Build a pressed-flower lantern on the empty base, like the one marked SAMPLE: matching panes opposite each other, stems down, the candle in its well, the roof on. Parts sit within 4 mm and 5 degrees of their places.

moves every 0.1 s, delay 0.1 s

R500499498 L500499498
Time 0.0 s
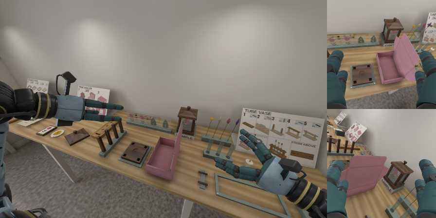C530 R555575306447507585577462551112t519434631i519566631m481566631r481434631e589621202 L450551328552550569584486447112t519566631i519434631m481434631r481566631e387589273 E521530

R500497498 L500496498
R500490499e500491500 L500490498e500490500
R501481499e500482500 L500481499e500482500
R501473499e501475501 L500473499e500474500
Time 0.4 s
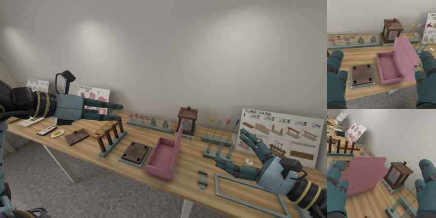C530 R555574306447507585577462551112t519434631i519566631m481566631r481434631e590621202 L449551328552550569584486447112t519566631i519434631m481434631r481566631e387589273 E521530

R500470498e502473503 L501470498e499470502
R500471498e502474502 L501471498e499471501
R500475499e500475499 L501475499e500476500
R501483499e497479495 L500482499e502484497
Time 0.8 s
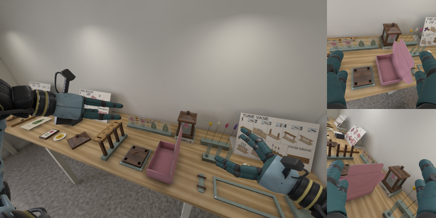C530 R555573306447507585577462551112t519434631i519566631m481566631r481434631e590621203 L450550328552550569584486447112t519566631i519434631m481434631r481566631e386588274 E521530

hold
R500497498
hold
hold
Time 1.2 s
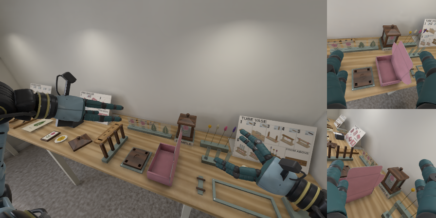C530 R555575306447507585577462551112t519434631i519566631m481566631r481434631e589621202 L450551328552550569584486447112t519566631i519434631m481434631r481566631e387590273 E521530

hold
hold
B501498500
B503491501
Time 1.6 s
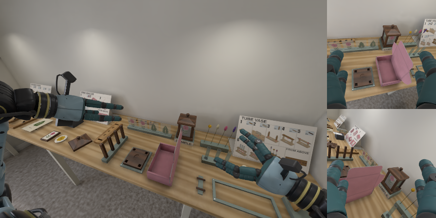C530 R555575305447507585577462551112t519434631i519566631m481566631r481434631e590621202 L450551328552550569584486447112t519566631i519434631m481434631r481566631e387589273 E521530

B506481502
B510470502
B514459503
B517451504
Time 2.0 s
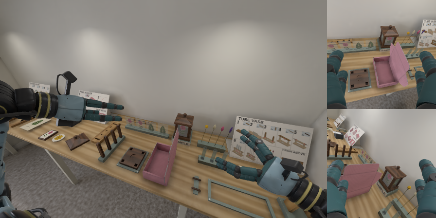C530 R556574305447507585577462551112t519434631i519566631m481566631r481434631e589621201 L451551328552550569584486447112t519566631i519434631m481434631r481566631e386589273 E521530

B519445505
B520441505
B520439505
B520440505
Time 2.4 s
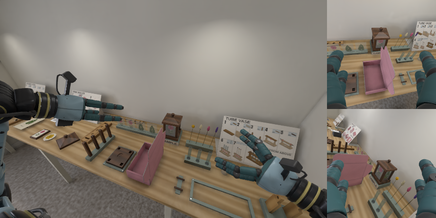C530 R555575305447507585577462551112t519434631i519566631m481566631r481434631e589621201 L450551328552550569584486447112t519566631i519434631m481434631r481566631e387589273 E521530

B520443505
B518448504
B515455503
B512464503
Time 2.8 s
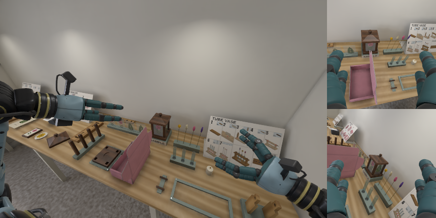C530 R555575305447507585577463551112t519434631i519566631m481566631r481434631e588621201 L449551328552550569584486447112t519566631i519434631m481434631r481566631e385589273 E521530

B509474503
B505486501
hold
hold
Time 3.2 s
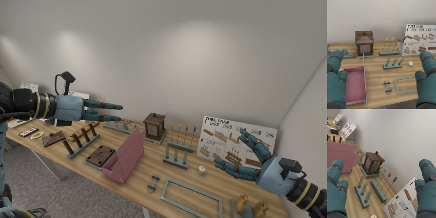C530 R554575305447507585577462551112t519434631i519566631m481566631r481434631e588621202 L449551328552550570584486447112t519566631i519434631m481434631r481566631e385590273 E521530

hold
hold
hold
R504501509497500499500t500504500i500496500m500496500r500504500 L500506503499496502500t500495500i500505500m500505500r500495500
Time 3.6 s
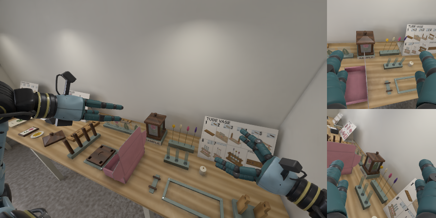C530 R555575306447507585577462551112t519434631i519566631m481566631r481434631e590621202 L450551328552550569584486447112t519566631i519434631m481434631r481566631e387589273 E521530

R503501522494501497500t500512500i500488500m500488500r500512500 L493514508497490504500t500488500i500512500m500512500r500488500
R502503541489502495500t500512500 L486525517493483507500t500488500i500512500m500512500r500488500
R503504555485502493500t500511500i500489500m500489500r500511500e516480565 L481533523490478509500t500489500i500511500m500511500r500489500
R505507566482503492500t500511500i500489500m500489500r500511500e511473575 L479538527488474509500t500489500i500511500m500511500r500489500
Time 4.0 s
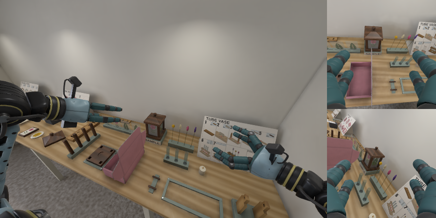C530 R556576319449520584576465555090t519447631i519554632m481554632r481446632e595617217 L445559334535558573593489464090t519553631i519446631m481446631r481554631e386588272 E521530

R507509570479504491500t500511500i500489500m500489500r500511500e505466576 L478541529488472509500t500489500i500511500m500511500r500489500
R507515569476504490500t500511500i500490500m500490500r500510500e499459574 L478540528487472509500t500489500i500511500m500511500r500489500
R507523564473505489500t500511500i500490500m500490500r500510500e492455568 L479537525488474508500t500489500i500511500m500511500r500489500
R506537553471505489500t500511500i500489500m500489500r500511500e487460555 L483529519490479505500t500489500i500511500m500511500r500489500
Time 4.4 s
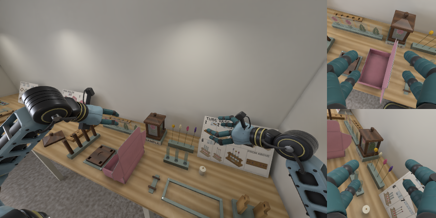C530 R559583344456549575574473561064t519461632i519542632m481542632r481458632e595603243 L437574345504572569600497498063t519538631i519459631m481459631r481541631e383579272 E521530

R506549538472505490500t500505500i500489500m500489500r500511500e484469541 L488521513493485503500t500488500i500511500m500511500r500489500
R505560516473505491500t500505499i500496499m500496499r500504499e487484523 L493510506t500489500i500512500m500512500r500488500
R505566497476504492500i500495499m500495499r500505499e491497509 L498503501499497501500t500494500i500510500m500510500r500490500
R505569484477504494500t500507498i500491498m500491498r500509498e494506500 Lt500497500i500506500m500506500r500494500
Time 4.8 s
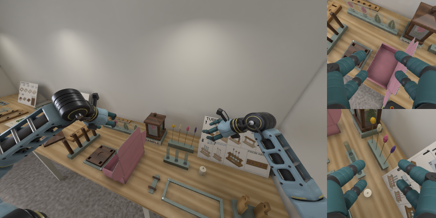C530 R561604352466576555575487564048t519469631i519533631m481533631r481467631e591596253 L433580348493577564599500512037t519525631i519472632m481472632r481528632e383574274 E521530

R505569478479504495500t500501500i500497500m500497500r500503500e494510497 Lt500496499i500504499m500504499r500496499
R503567480481503495500t500506500i500491499m500491499r500509499e493511497 Lt500499500
R502565484484502496500t500498501i500502501m500502501r500498501e491511497 L500500499
R501560489 Lt500501500
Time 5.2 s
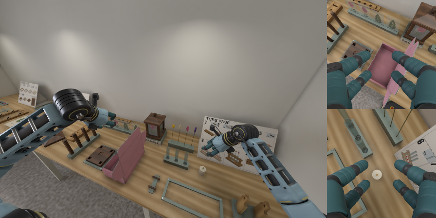C530 R562629346472589536577498563036t519474631i519526630m481526630r481474630e588600253 L433580348492576564599500512031t519524631i519476631m481476631r481524631e382574274 E521530

R501557492496501499500
R501554495
R501551496
R501543498500500500500
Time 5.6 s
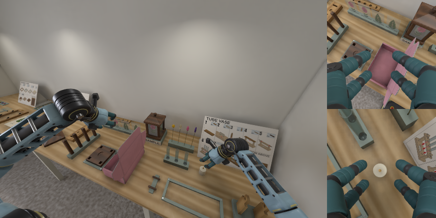C530 R562648344473591533578500563043t519470631i519530631m481530631r481470631e587604250 L433580348492576564599500512032t519524631i519476631m481476631r481524631e382574274 E521530

R501531499
R500518499
hold
hold
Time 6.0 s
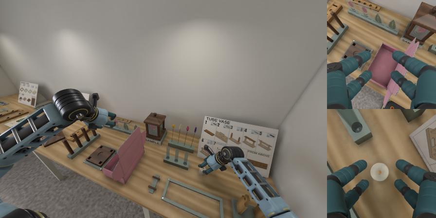C530 R562659344473591533578500563043t519470631i519530631m481530631r481470631e584606249 L433580348492576564599500512032t519524631i519476631m481476631r481524631e382574274 E521530

hold
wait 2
R501498498 L501499498
L501498497
hold
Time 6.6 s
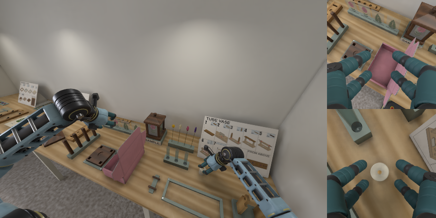C530 R562658344473591533578500563043t519470631i519530631m481530631r481470631e585606249 L433580348492576564599500512032t519524631i519476631m481476631r481524631e382574274 E521530

hold
hold
R499510499
R498520499e490505501
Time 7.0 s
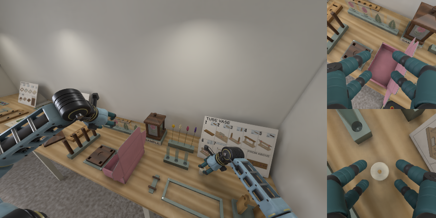C530 R562659344473591533578500563043t519470631i519530631m481530631r481470631e584606249 L433580348492576564599500512032t519524631i519476631m481476631r481524631e382574274 E521530

R497527498
R497526498t500506500i500494500m500494500r500506500
R498517498t500512500i500488500m500488500r500512500
R500507498t500512500i500488500m500488500r500512500 L501499498
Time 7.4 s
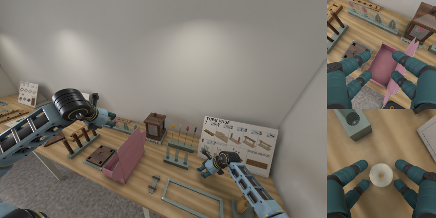C530 R561668344473591533578501563032t519476631i519525631m481525631r481475631e581608250 L433580348492576564599500512032t519524631i519476631m481476631r481524631e382574274 E521530

Rt500503500i500495499m500495499r500505499
Rt500505498i500490497m500490497r500510497
Rt500509496i500485494m500485494r500515494
R500498499t500510496i500485494m500484494r500516494
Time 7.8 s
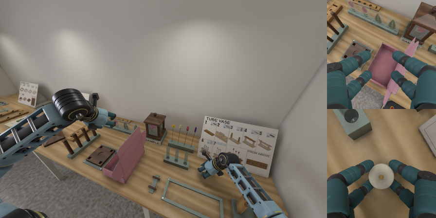C530 R561669344473591533578500563019t519482630i519517630m481518631r481481631e581608250 L433580348492576564599500512032t519524631i519476631m481476631r481524631e382574274 E521530

R500489499i500487495r500516494
R501478499
R501464499t500508498
R501453499r500513495
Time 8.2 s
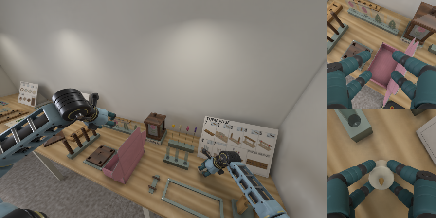C530 R561662344473591533578500563015t519484629i519516630m481516630r481484630e583608249 L433580348492576564599500512032t519524631i519476631m481476631r481524631e382574274 E521530

R500446499e509490504
R500444498e508489506
R497443498e506487508
R493443496e505486509
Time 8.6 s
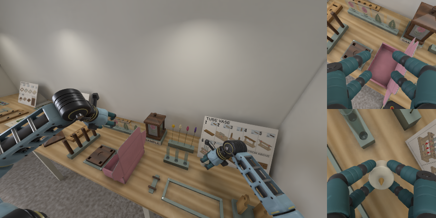C530 R561642344474590533578500563015t519484630i519516630m481516630r481484630e587604250 L433580348492576564599500512032t519524631i519476631m481476631r481524631e382574274 E521530

R483443493499502500500e501487511
R473444489498505499500e496488513
R463446487498507499500e490488516
R457447485497508499500e485487519
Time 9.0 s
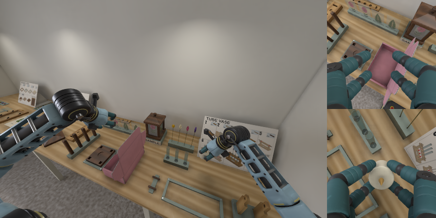C530 R554625341476591533580500560015t519485630i519516630m481516630r481484630e587601253 L433580348492576564599500512032t519524631i519476631m481476631r481524631e382574274 E521530

R453449484497508499500e483482522
R452449483497508499500e489471525
R452449483497508499500e492461526
R453450483497508499500e493452526
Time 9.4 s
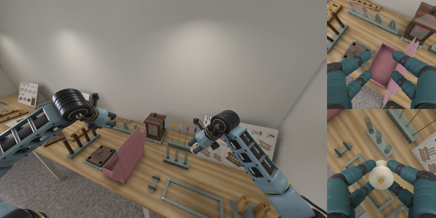C530 R535604336481593533587500550015t519484630i519516630m481516630r481484630e583591262 L433580348492576564599500512032t519524631i519476631m481476631r481524631e383574274 E521530

R456452484497507499500e492448523
R461457485498507499500e491448519
R470467488498505500500e492457513
R479476491498504500500e493468508
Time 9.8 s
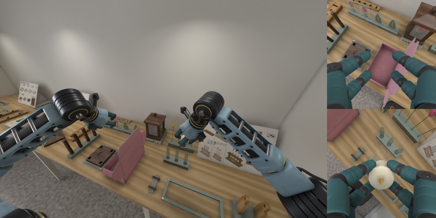C530 R521589331486594532591499542015t519484630i519516630m481516630r481484630e580573269 L433580348492576564599500512032t519524631i519476631m481476631r481524631e383574274 E521530

R489487494e496481504
R496494497e497492502
Re500498500
hold
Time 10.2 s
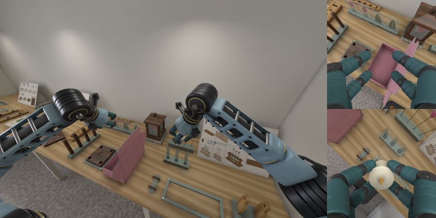C530 R518585330487594531592500540015t519484630i519516630m481516630r481484630e579568270 L433580348492576564599500512032t519524631i519476631m481476631r481524631e383574274 E521530

hold
hold
B500503500
B500509500
B499515500
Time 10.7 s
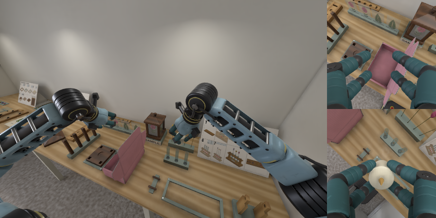C530 R517585330486594531591500540015t519485630i519516630m481516630r481484630e577568271 L433580348492576564599500512032t519524631i519476631m481476631r481524631e381574275 E521530

B499520500
B499526500
B499532500
B499537501
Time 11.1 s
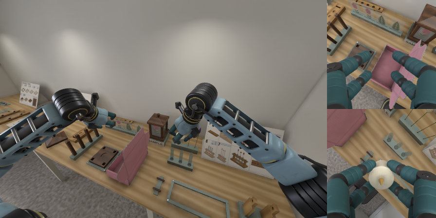C530 R517585330486594531591500540015t519485630i519516630m481516630r481484630e576568271 L433580348492576564599500512032t519524631i519476631m481476631r481524631e380574275 E521530

B498542501
B498546500
B498550500
Rt499506498i501489497m501487496r501514495 B498553501
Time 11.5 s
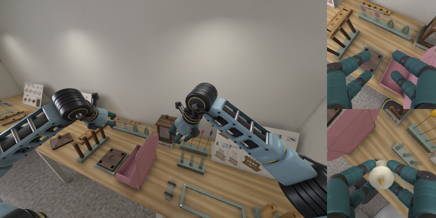C530 R517585330486594531591500540015t519485630i519516630m481516630r481484630e578568271 L433580348492576564599500512032t519524631i519476631m481476631r481524631e382574274 E521530

B498556501
Ri501489496m501488495r501514494 B498558500
Ri501488496m501487495r501513495 B497560500
B497561500
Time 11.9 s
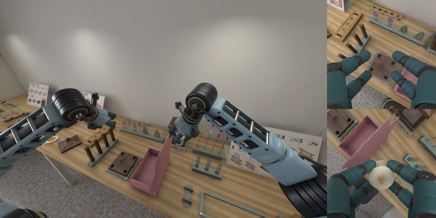C530 R517585330486594531591500540015t519484630i519516630m481516630r481484630e575568272 L433580348492576564599500512032t519524631i519476631m481476631r481524631e379574275 E521530

B498562501
B498561501
B497560500
B497559500
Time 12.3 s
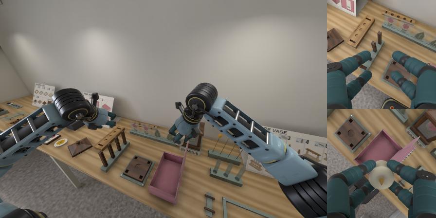C530 R517585330486594531591500540015t519484630i519516630m481516630r481484630e579568271 L433580348492576564599500512032t519524631i519476631m481476631r481524631e383574274 E521530

Ri501489496m501487495r501513495 B498558501
Ri501489496m501487495r501513495 B498555501
Ri501488496m501487495r501513495 B498552500
Ri501488496m501487495r501513495 B498548500
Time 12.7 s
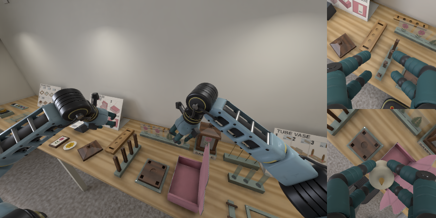C530 R518585330486594531591500540015t519484630i519516630m481516630r481484630e577568271 L434580348493576564599500512032t519524631i519476631m481476631r481524631e380574275 E521530

Ri501488496m501487495r501513495 B499544500
Ri501488495m501487495r501513495 B499540500
R502499498i501488495m501487495r501513495 B499535500
Ri501488495m501487495r501513495 B499529501
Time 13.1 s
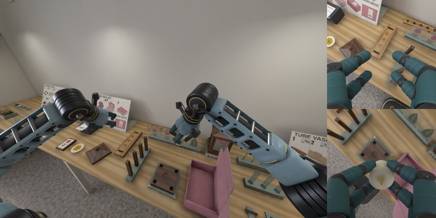C530 R518585330486594531591500540015t519484630i519516630m481516630r481484630e578568271 L434580348492576564599500512032t519524631i519476631m481476631r481524631e381573275 E521530

Ri501489496m501487495r501513495 B499524501
Ri501489496m501487495r501513495 B499518500
Ri501489496m501487495r501513495 B499512500
Ri501489496m501487495r501513495 B499506500
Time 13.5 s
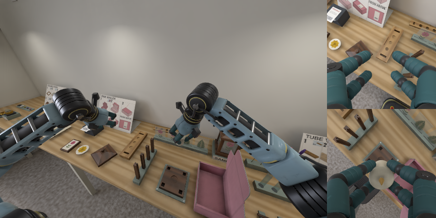C530 R518585330487594531591500540015t519484630i519516630m481516630r481484630e580568270 L434580348493576564599500512032t519524631i519476631m481476631r481524631e383573274 E521530

Ri501489496m501487495r501513495
Ri501489496m501487495r501513495
Ri501489496m501487495r501513495
Ri501489496m501487495r501513495
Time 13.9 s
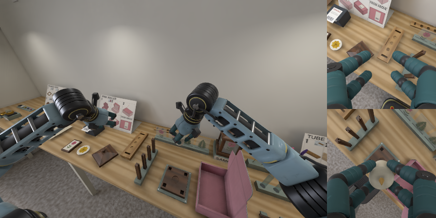C530 R518585330486594531591500540015t519484630i519516630m481516630r481484630e579568271 L434580348492576564599500512032t519524631i519476631m481476631r481524631e382574274 E521530

Ri501489496m501487495r501513495
Ri501489496m501487495r501513495
Ri501489495m501487495r501513495
Ri501489495m501487495r501513495
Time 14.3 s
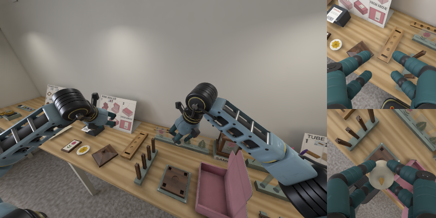C530 R517585330486594531591500540015t519484630i519516630m481516630r481484630e579568270 L433580348492576564599500512032t519524631i519476631m481476631r481524631e383574274 E521530

Ri501488496m501487495r501513495
Ri501489496m501487495r501513495
Ri501489496m501487495r501513495
Ri501488496m501487495r501513495
R500505501i501488496m501487495r501513495
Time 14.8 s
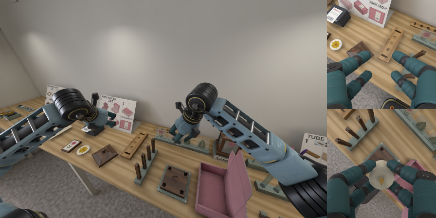C530 R517585330486594531591500540015t519484630i519516630m481516630r481484630e579568270 L433580348492576564599500512032t519524631i519476631m481476631r481524631e383574274 E521530

R499515505i501488496m501487495r501513495
R497531511i501488496m501487495r501513495
R496547517i501488495m501487495r501513495
R495559519i501488495m501487495r501513495
